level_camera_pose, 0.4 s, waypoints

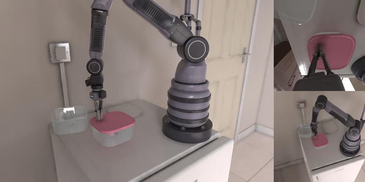R -150 331 724, 1 100 0, 63 -1 77, 0. Camera 1268, 0 30 95, 100 1 0
R462583431501600500563499577000

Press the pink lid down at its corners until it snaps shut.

R464580429501600500563499577000
